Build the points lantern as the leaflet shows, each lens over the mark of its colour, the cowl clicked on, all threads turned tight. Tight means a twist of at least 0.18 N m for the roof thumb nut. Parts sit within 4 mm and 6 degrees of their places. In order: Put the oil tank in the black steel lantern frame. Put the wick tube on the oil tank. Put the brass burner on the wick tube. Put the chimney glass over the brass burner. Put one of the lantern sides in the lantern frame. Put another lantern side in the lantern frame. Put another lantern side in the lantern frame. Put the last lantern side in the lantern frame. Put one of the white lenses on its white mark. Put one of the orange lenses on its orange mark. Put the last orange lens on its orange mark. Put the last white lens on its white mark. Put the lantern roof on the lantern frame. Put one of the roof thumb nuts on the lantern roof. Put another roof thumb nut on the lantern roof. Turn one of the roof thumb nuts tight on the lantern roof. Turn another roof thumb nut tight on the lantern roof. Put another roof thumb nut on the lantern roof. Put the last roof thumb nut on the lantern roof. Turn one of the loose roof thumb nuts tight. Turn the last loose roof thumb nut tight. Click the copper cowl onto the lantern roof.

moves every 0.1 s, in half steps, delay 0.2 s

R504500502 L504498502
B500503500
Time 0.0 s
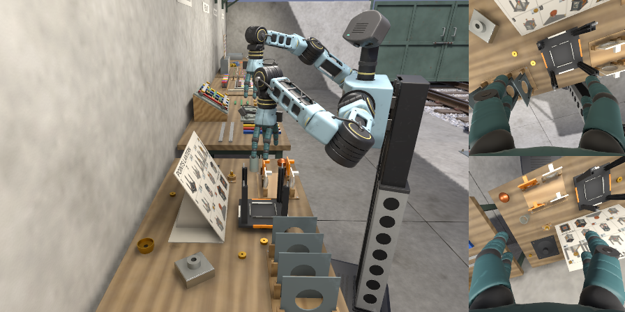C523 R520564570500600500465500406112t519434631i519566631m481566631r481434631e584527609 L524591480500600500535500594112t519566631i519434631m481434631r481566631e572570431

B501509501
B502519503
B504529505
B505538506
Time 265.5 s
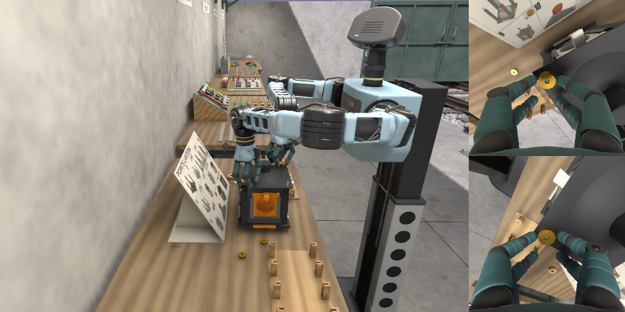C523 R541621520496600507423501436028t518478631i519522631m481523631r481478631e547563593 L510621479508600497542500591028t518522631i519478631m481478631r481522631e551556419

R497500491499420501500 L503500511499420501500
L503500506500464500500
hold
hold
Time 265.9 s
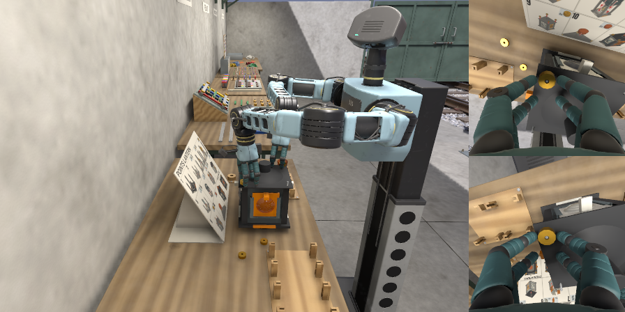C523 R540621518492600502478500402028t518478631i519522631m481523631r481478631e547562593 L511621481508600502478500598028t518522631i519478631m481478631r481522631e551555419

hold
R503498500500504500500t500504500i500495500m500495500r500505500 L503498500499502501500t500496500i500505500m500505500r500496500
R503496500500506500500 L503498500500504503500
R501496501500508500500i500495500r500505500 L503498500500508503500t500496500i500505500r500496500
R503498503500514500500t500499500i500499500m500495500r500504500 L501500499500516500500t500501500i500500499m500504500r500496500
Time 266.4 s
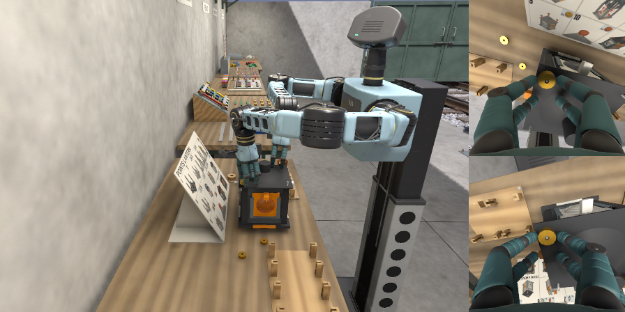C523 R540621518492600502479500402024t518480631i519520631m481521631r481480631e547562593 L511621482508600502476500597025t518520631i519479631m481480631r481521631e551555419

R504498507500548500500t500504499i500492497m500493498r500507498 L503500494500550500500t500497499i500506498m500504499r500496499
R508500514500590500500t500510496i500484493m500486494r500514494 L502500487500588500500t500491497i500515495m500512496r500488496e500502500
R512500516500624500500t500515495i500477490m500481491r500520491 L500498483500624500500t500486495i500523491m500519492r500481492e500502500
R517500517500642500500t500514495r500515493 L496498482500642500500t500486495i500523490m500518491r500483492e500502500
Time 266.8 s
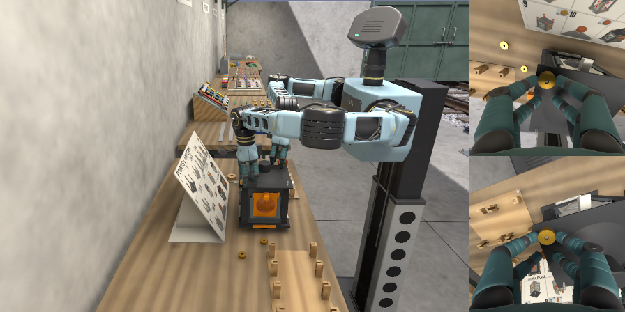C523 R540621518492600503465500406021t518481631i519518631m481514630r481486630e547562593 L511621481508600501492500600022t518519631i519481631m481485630r481516630e551555419

R521498513500650500500t500514495i500477490r500510495 L492498483500650500500t500485495i500523490r500488494e499504501
R524498510500654500500 L488498484500652500500m500510495e499504501
R525498506500654500500 L485498487500654500500i500523490e499504501
R525498501500654500500 L482498493500654500500e499506501
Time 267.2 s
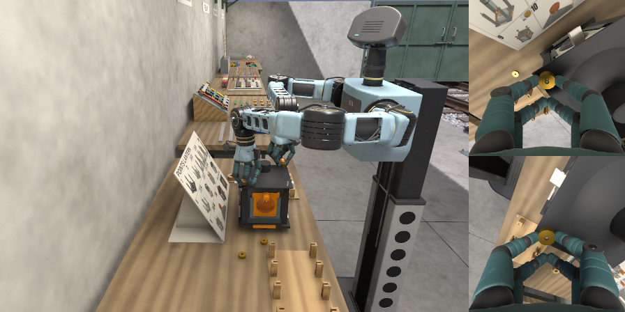C523 R542621521497600508408500460018t518483630i519517630m481506626r481495627e547563593 L510621478506600495566500576018t519517630i519483631m481495627r481506627e551556419

R526498495500654500500 L480498497500654500500e499506501
R524498491499654499500 L479498501500654500500e499506501
R520498486499654499500 L480498505500654500500e499504501
R517498483499654499500 L483498511500654500500e499504501
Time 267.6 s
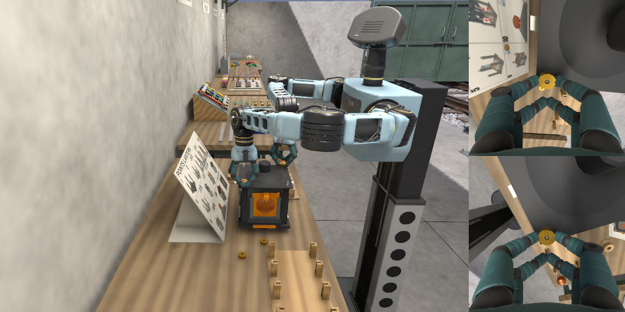C523 R546621521504600507411500546018t518483630i519517631m481506626r481495627e547563593 L506621476500600492600500498018t519517631i519483631m481495627r481506627e551557419

R512500480500654500500 L484498515500652500500e499506501
R508500479500654500500 L488498520501652501500e499506501
R503498477500654500500 L492498521501654501500e499506501
R498498477500654500500e500490500 L497498523500654500500e499506501
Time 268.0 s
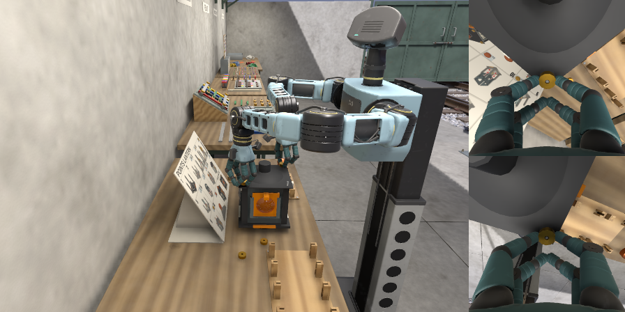C523 R549621518508600501478501598018t518483630i519517631m481506626r481495627e547564593 L503621478494600495562500422018t519518631i519483631m481495627r481506627e550557419

R492498480500654500500 L502500523500654500500e499508501
R489498483500654500500 L507500524500654500500e497510503
R485498487500654500500 L512498521500654500500e497510503
R482500490500654500500 L515498519500654500500e497510503
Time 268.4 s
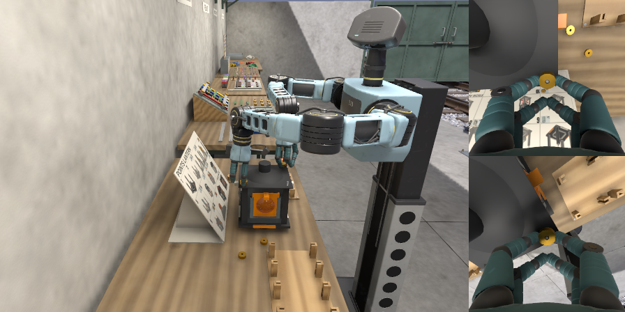C523 R548621514506600495562500579018t518483630i519517631m481506626r481495627e547563593 L502621482492600501479500402018t519518631i519483631m481495627r481506627e550558419

R480500497500654500500 L520498515500654500500e499508501
R480500500500656500500 L522500512501654499500e499508501
R480498505499656501500 L524498508501654499500
R481498510500654500500 L524498502501652499500
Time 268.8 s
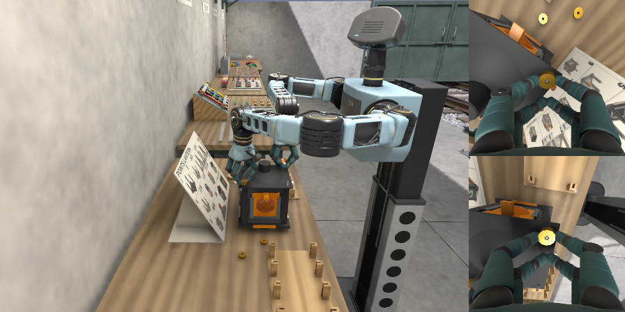C523 R544621512500600492600500503018t518483630i519517631m481506626r481495627e547561593 L504621484496600507411500454018t519518631i519483631m481495627r481506627e550560419

R484498515500654500500 L524498496501652501500
R488500517500646500500 L523500495501646501500e499504501
R493500513500606500500 L517500495500606500500e500500500
R497498508501558501500 L511500497500558500500
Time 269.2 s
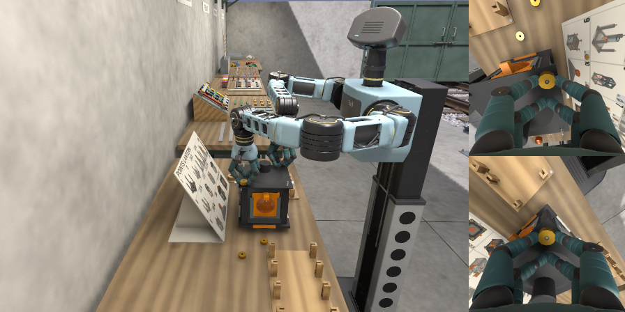C523 R541621514494600495565500424018t518483630i519517631m481506626r481495627e547560593 L508621485503600507408500538018t519517631i519483631m481495627r481506627e550561418

L506498500
hold
hold
L503498503500500500500
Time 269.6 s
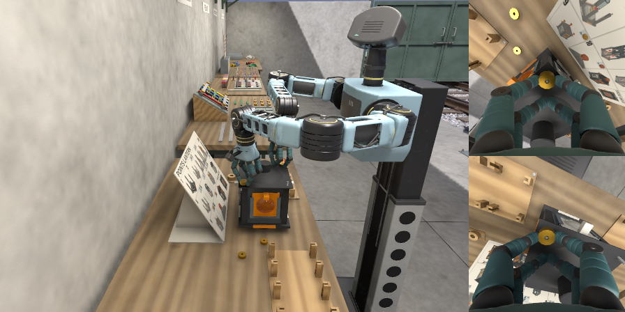C523 R540621515492600498535501406018t518483630i519517631m481506626r481495627e547559592 L509621484505600506427500568018t519517631i519483631m481495627r481506627e551561418

hold
Rt500507498i500488496m500495498r500505498 L503500503500498500500t500492498i500512496m500505498r500495498
R503500500500496500500t500501500i500501500m500499500r500499500 L503500503500496500500t500501500i500501500m500501500r500501500
R503500500500494500500t500498500i500502500m500502500r500498500 L503500503500494500500t500502500i500498500m500498500r500502500
R501500499500490500500t500496500i500504500m500504500r500496500 L501500501500492500500t500504500i500496500m500496500r500504500
R504498496500466500500 L497498503500466500500t500504500i500496500m500496500r500503500
R509498492500422500500 L490496507500422500500r500503500
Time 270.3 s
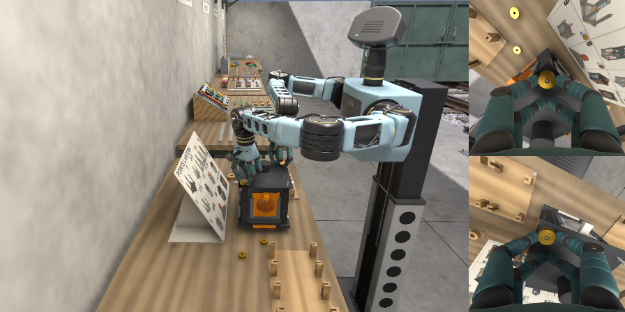C523 R540621515492600498536501407022t518481631i519519631m481507627r481493627e547559592 L509621484505600506426500567022t519519631i519481631m481494627r481508627e550561418

R516498488500382500500m500507502r500492502 L486496508500382500500t500501500i500499500m500492502r500507502e497494506
R519498488500358500500m500509503r500490503 L481498507500360500500m500490503r500509503e497494506
R521498491500350500500m500510503r500490503 L480498502499352501500m500490503r500509503e498490504
R523498495499348499500i500501500r500493502 L480498497499348501500m500493502r500507502e497494506
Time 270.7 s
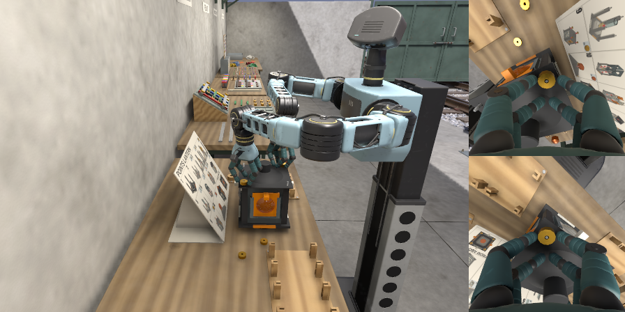C523 R541621514494600496566501425027t518478631i519522631m481511627r481489627e547560592 L508621485503600508407500538029t519523631i519478631m481489628r481512628e550561418

R524498499499348499500m500505501 L482498493500348500500m500495501e498490504
R524500502499348501500m500503501r500497501 L483498488500348500500e498490504
R524500508499348501500t500499501 L486498486500348500500e498490504
R522500512499348501500 L490500481500348500500e498490504
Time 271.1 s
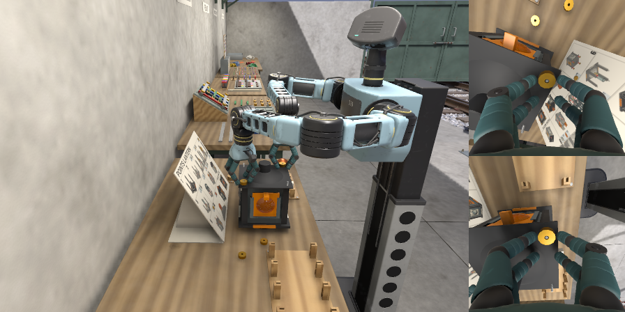C523 R544621512500600492600500501028t518478631i519522631m481521630r481480630e547561593 L504621485496600507411500455029t519523631i519478631m481479631r481521630e550560419

R518498516500348500500 L496500479500348500500
R514498520500348500500 L499498479500348500500
R509498521500346500500 L505498479499348501500
R505500523500346500500 L509498480499348501500e498494504
